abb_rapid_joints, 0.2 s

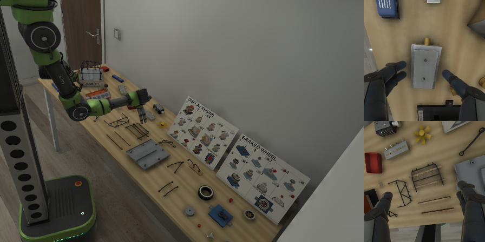R joints -13 10 83 51 -80 87, 545 -4 188, 17 22 -96, 15 -97 -20, 126, tips 0 -75 146, 12 74 147, -12 74 147. L joints 79 -8 82 41 -61 100, 206 540 40, 0 0 -100, 96 27 0, 71, tips 0 45 145, 12 -44 147, -12 -44 147. Torso joints 828. Base. Camera 136 -1257 1153, 40 69 -60, 91 -39 16
T_ROB_R: MoveAbsJ [-12.6,10.1,83.1,51.2,-80.1,87.1], vmax, fine, tool0;
T_ROB_R: g_MoveTo 126.1;
T_ROB_R: Set_thumb [0.0,-74.9,145.6];
T_ROB_R: Set_index [11.5,73.7,146.7];
T_ROB_R: Set_middle [-11.5,73.7,146.7];
T_ROB_L: MoveAbsJ [79.3,-8.1,82.3,41.2,-61.0,100.1], vmax, fine, tool0;
T_ROB_L: g_MoveTo 71.5;
T_ROB_L: Set_thumb [0.0,44.7,145.4];
T_ROB_L: Set_index [11.5,-43.7,146.9];
T_ROB_L: Set_middle [-11.5,-43.9,146.8];
Set_torso [828.0];
Set_base [0.0,0.0,0.0];

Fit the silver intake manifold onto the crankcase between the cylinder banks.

T_ROB_R: Set_index [11.5,73.6,146.8];
T_ROB_R: Set_middle [-11.5,73.6,146.8];
T_ROB_L: MoveAbsJ [79.4,-7.4,79.4,42.1,-59.3,98.3], vmax, fine, tool0;
T_ROB_L: g_MoveTo 67.1;
T_ROB_L: Set_thumb [0.0,41.3,145.4];
T_ROB_L: Set_index [11.5,-41.3,146.9];
T_ROB_L: Set_middle [-11.5,-41.4,146.8];
Set_base [0.0,0.1,0.0];
